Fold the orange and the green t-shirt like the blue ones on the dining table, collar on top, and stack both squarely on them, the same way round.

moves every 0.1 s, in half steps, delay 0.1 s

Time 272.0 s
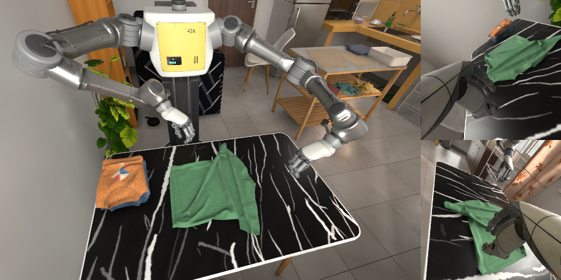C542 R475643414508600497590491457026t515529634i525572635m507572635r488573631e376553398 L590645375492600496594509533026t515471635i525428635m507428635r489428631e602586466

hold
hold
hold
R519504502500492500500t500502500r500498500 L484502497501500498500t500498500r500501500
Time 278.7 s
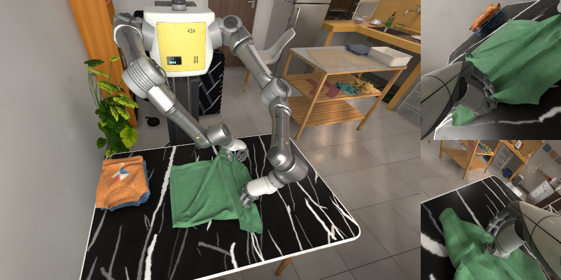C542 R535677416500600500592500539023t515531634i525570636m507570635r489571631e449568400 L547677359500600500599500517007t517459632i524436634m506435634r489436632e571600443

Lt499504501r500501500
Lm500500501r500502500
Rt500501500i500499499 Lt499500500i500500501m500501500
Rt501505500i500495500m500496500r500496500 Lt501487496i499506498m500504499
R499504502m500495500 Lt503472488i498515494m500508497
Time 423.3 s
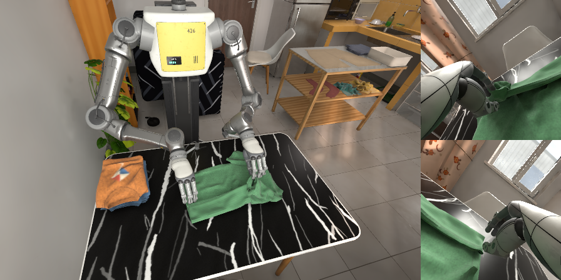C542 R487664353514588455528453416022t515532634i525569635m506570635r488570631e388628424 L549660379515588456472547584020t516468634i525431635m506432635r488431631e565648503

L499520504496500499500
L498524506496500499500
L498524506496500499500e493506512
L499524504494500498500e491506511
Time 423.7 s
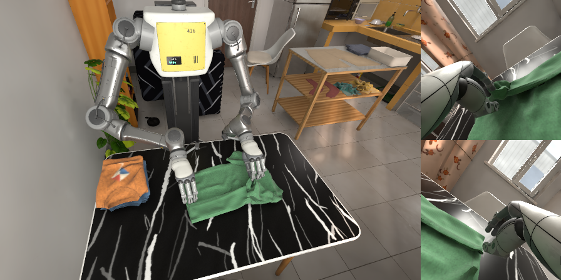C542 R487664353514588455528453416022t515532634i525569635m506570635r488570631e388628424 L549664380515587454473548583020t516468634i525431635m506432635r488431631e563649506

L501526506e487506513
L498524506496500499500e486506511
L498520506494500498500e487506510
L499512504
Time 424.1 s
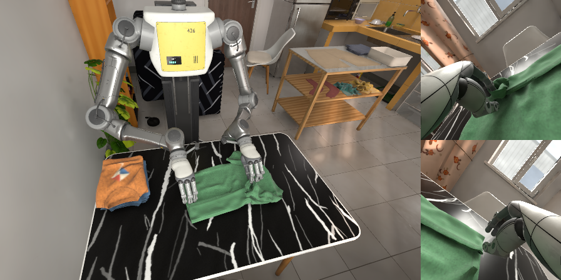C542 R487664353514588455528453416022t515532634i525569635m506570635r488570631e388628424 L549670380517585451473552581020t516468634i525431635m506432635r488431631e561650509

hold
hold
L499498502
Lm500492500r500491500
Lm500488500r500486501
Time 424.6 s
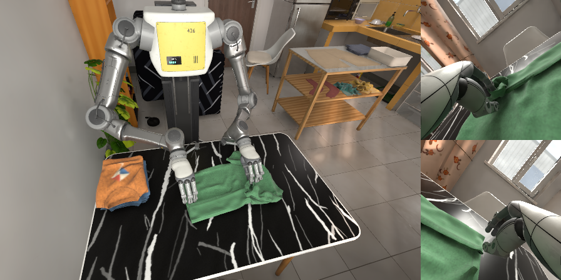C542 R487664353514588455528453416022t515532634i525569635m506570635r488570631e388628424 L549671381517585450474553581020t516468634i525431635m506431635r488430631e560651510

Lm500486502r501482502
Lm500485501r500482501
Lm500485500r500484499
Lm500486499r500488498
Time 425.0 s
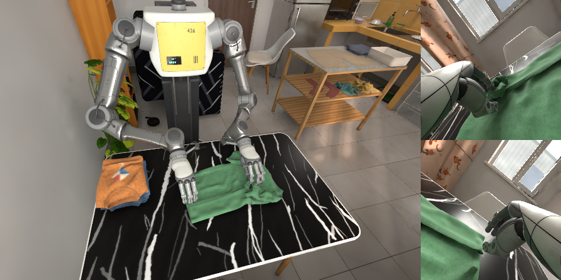C542 R487664353514588455528453416022t515532634i525569635m506570635r488570631e388628424 L549671381517585450474553581030t516468634i525431635m506412636r489407633e560651510

Lm500488499r500493499
hold
hold
hold
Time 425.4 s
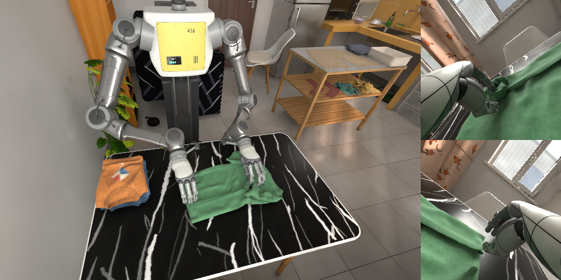C542 R487664353514588455528453416022t515532634i525569635m506570635r488570631e388628424 L549671381517585450474553581037t516468634i525431635m506398635r489398631e560651510

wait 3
L500484500502500501500
L498468499503500503500
L498462499503500503500
L500462500506500502500
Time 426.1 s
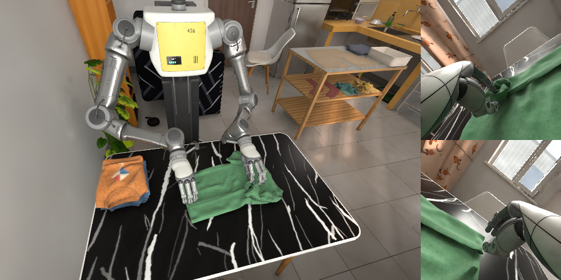C542 R487664353514588455528453416022t515532634i525569635m506570635r488570631e388628424 L549668380516586451473552581037t516468634i525431635m506398635r489398631e561650509

L501462506512498505500
L500466513518498507500
L498468519522500505500
L496468520523500506500e531480466
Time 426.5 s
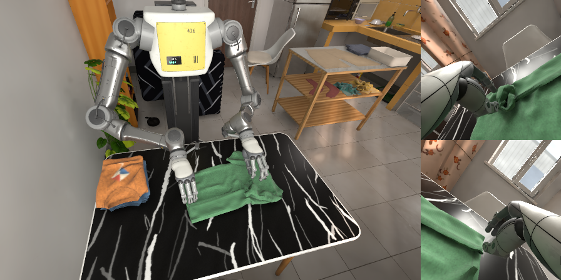C542 R487664353514588455528453416022t515532634i525569635m506570635r488570631e388628424 L549662381514589456471546584037t516468634i525431635m506398635r489398631e565648505

L495476522526500509500e525480466
L497484523526500509500e518482468
L497486523526500509500e514484470
L497488523525500507500
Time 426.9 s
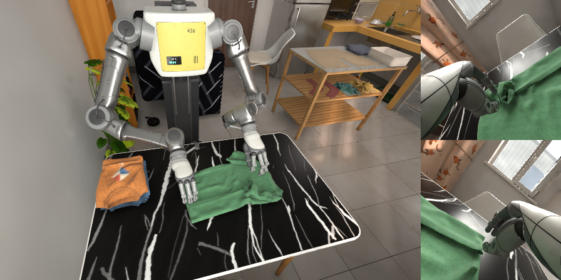C542 R487664353514588455528453416022t515532634i525569635m506570635r488570631e388628424 L548657387508596475469526591037t516468634i525431635m506398635r489398631e570644499

L497492516517500504500
hold
hold
hold
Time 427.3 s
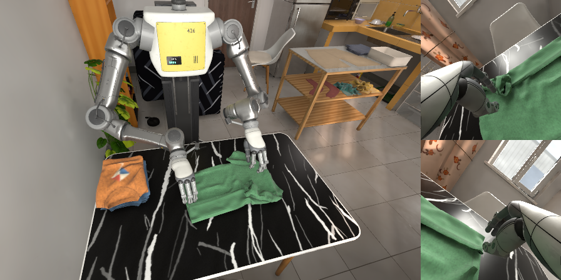C542 R487664353514588455528453416022t515532634i525569635m506570635r488570631e388628424 L548655390504599487468514594037t516468634i525431635m506398635r489398631e571642495

hold
hold
L500498500
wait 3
L501502477502500501500t499508500i500492500m500504500r500503500
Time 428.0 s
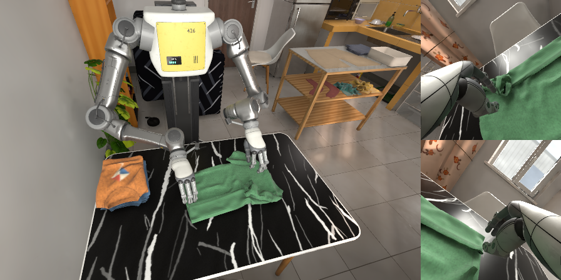C542 R487664353514588455528453416022t515532634i525569635m506570635r488570631e388628424 L548655390504599487468513594037t516468634i525431635m506398635r489398631e571642495

L500508453506500502500m500507500r500507500
L500510443507502504500m500510500r500509500
L502510444507502504500m500510500r500510500
L500508446506500502500m500510500r500510500
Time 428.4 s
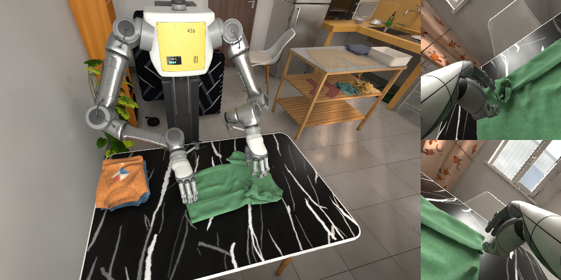C542 R487664353514588455528453416022t515532634i525569635m506570635r488570631e388628424 L548657382503600491468509594044t514475634i525424635m506405635r489404631e570640487

L499510448506500502500m500510500r500511500
L501522452509500502500m500511500r500511500
L502530463509500502500t500496499i500502500m500500499r500508500
L501520480t501482496i499510498m500501499
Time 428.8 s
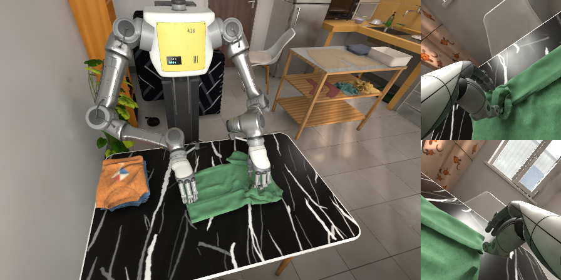C542 R487664353514588455528453416022t515532634i525569635m506570635r488570631e388628424 L548661370500600498469502595038t514475634i525423635m506419635r489418632e567637476

Lt500501500i500499500m500503500
L500498503t500498500i500501500m500503500
Lt498509502i501495501m500504501
L500500503
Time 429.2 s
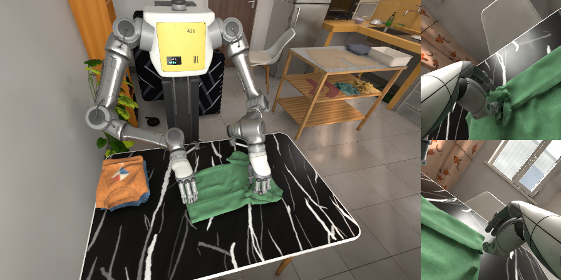C542 R487664353514588455528453416022t515532634i525569635m506570635r488570631e388628424 L549664368500600500469500595030t515470633i524426635m506421635r489423631e566636474

L499504502
L499508502
L499510502t500501500
L499510502
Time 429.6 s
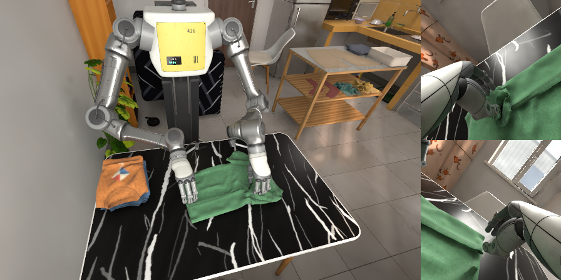C542 R487664353514588455528453416022t515532634i525569635m506570635r488570631e388628424 L549665368500600500469500595034t514474634i525424635m506424636r489423631e566636474

L499508502
L500508503
L500510503
L500510503
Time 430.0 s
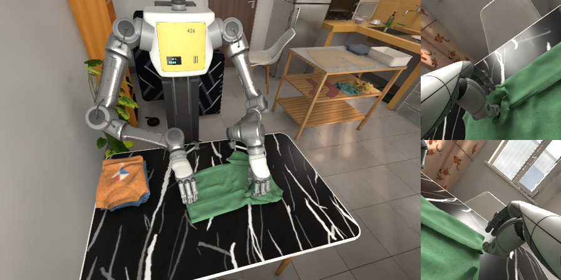C542 R487664353514588455528453416022t515532634i525569635m506570635r488570631e388628424 L549667368500600500469500595035t514475634i525424635m506424636r489423631e565637475

L499508502
L499508502
L500510500
L502510501
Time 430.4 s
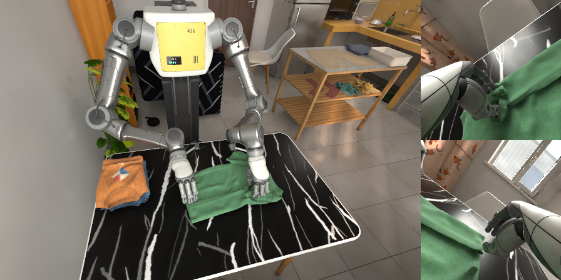C542 R487664353514588455528453416022t515532634i525569635m506570635r488570631e388628424 L549670368500600500469500595035t514475634i525424635m506424636r489423631e565638476

L500508503
L500508503
L499510502
L499510502
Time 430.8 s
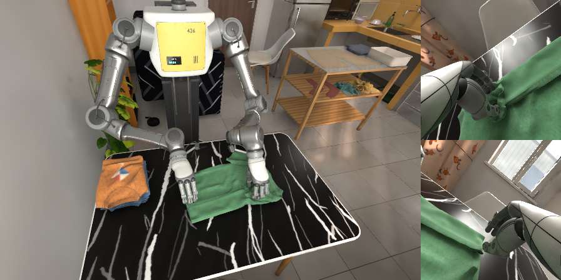C542 R487664353514588455528453416022t515532634i525569635m506570635r488570631e388628424 L549672368500600500469500595035t514475634i525424635m506424636r489423631e564638476

L500510503e504498498
L500510503
L500508503
L499504502
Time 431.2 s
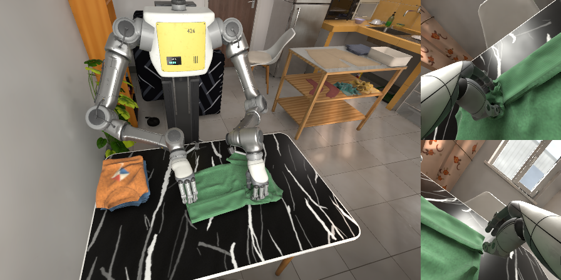C542 R487664353514588455528453416022t515532634i525569635m506570635r488570631e388628424 L549675368500600500468500595035t514475634i525424635m506424636r489423631e565638477

Lm500499500
hold
hold
L499480502i500499501
L499460502
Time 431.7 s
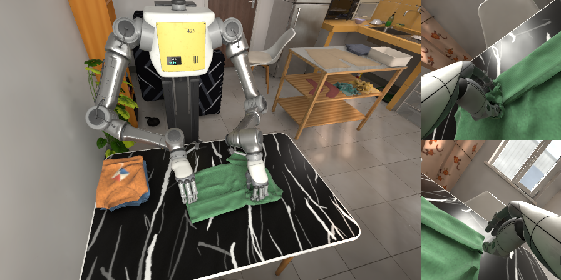C542 R487664353514588455528453416022t515532634i525569635m506570635r488570631e388628424 L549675368500600499469501595035t514475634i525424635m506424635r489423631e564638477

L499450502502500501500
L497452503
L497458513498500499500i500501499
L497464526497500497500
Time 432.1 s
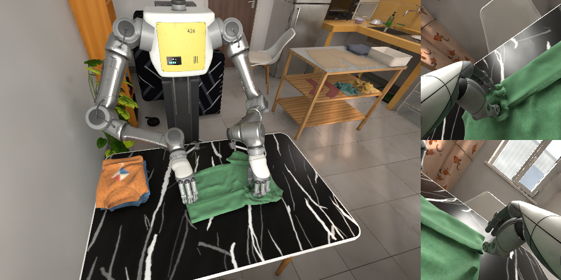C542 R487664353514588455528453416022t515532634i525569635m506570635r488570631e388628424 L548667368499600500468500595036t514475634i525423636m506423635r489423631e566637475

L495470535497500497500
L494472539496500499500
L494478542496500499500
L496482543496500499500
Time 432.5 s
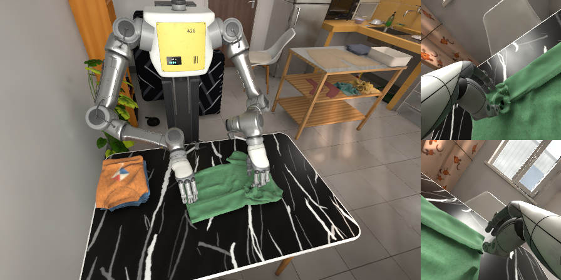C542 R487664353515588455528453416022t515532634i525569635m506570635r488570631e388628424 L548660375501600497468503595035t514475634i525424635m506423635r489423631e568638479

L493490546498500499500
L493494546498500499500e510508532
L495496547498500499500
L495496547498500499500
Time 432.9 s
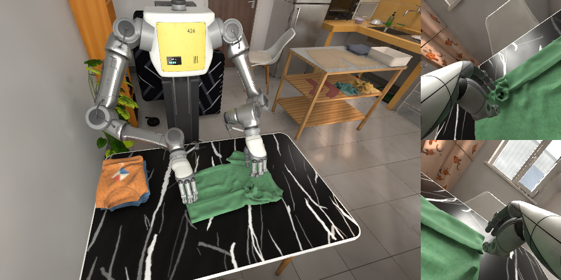C542 R487664353514588455528453416022t515532634i525569635m506570635r488570631e388628424 L547657383502600494468506595035t514475634i525424635m506423635r489423631e569641487

L492496548
L494496545498500499500
L497496529
hold
